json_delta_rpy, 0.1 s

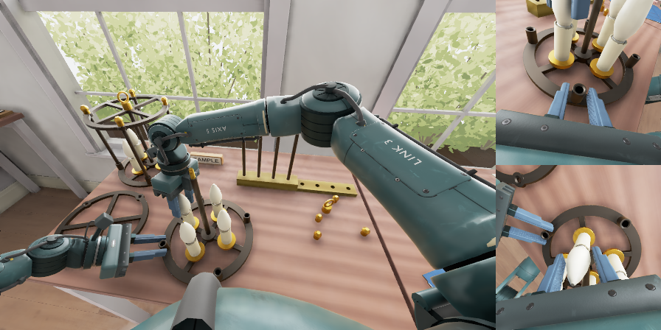R 438 90 115, -12 8 -99, 83 -54 -14, 45. L 382 163 33, 15 -85 -50, -98 -17 0, 30. Base. Camera 112 -17 517, 74 -16 -66, -21 -98 0

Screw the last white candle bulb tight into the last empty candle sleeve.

{"right": {"grip": 0.43}, "left": {"grip": 0.34}}
